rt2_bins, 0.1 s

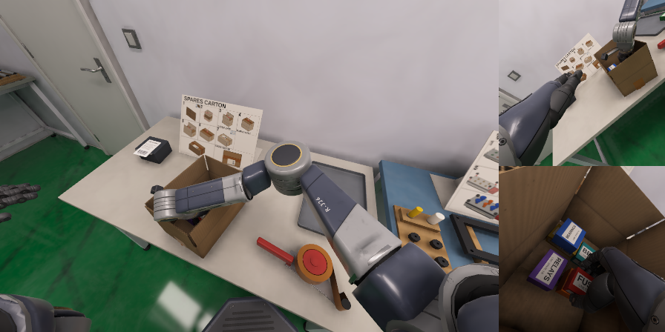R 425 143 825, -10 7 -99, 80 -59 -12, 41, tips 15 17 124, 21 73 126, 4 73 125, -12 72 122, -27 71 109. L 279 502 1062, 21 -15 -97, -79 55 -26, 30, tips 56 -104 74, 27 -144 97, 4 -153 102, -18 -145 97, -40 -123 85. Base. Head -3 47. Camera 112 -1 1425, 68 -4 -73, -5 -100 0

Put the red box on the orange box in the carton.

0 128 128 128 128 128 128 139 128 127 128 128 129 128 128 129 128 128 129 128 128 130 128 128 128 128 128 128 128 176 128 128 128 128 128 128 128 128 128 128 128 128 128 128 128 128 128 128 128 128
